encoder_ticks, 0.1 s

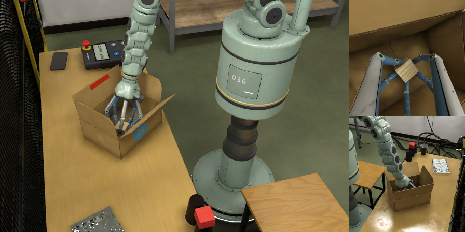R joints 45 25 11 22 70 5 -57, 406 -378 27, 37 -3 -93, 18 -98 10, 46, tips 0 -31 191, 29 -9 191, 17 24 190, -16 22 191, -30 -10 191. Torso joints 256. Camera 1236 297 1042, -66 -35 -67, -48 88 2
2564,2332,2174,2300,2846,2104,1401,46,0,-31,191,29,-9,191,17,24,190,-16,22,191,-30,-10,191,256

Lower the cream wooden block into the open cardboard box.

2564,2332,2174,2300,2846,2104,1401,33,0,-29,191,28,-9,190,17,24,191,-16,21,190,-29,-10,190,256
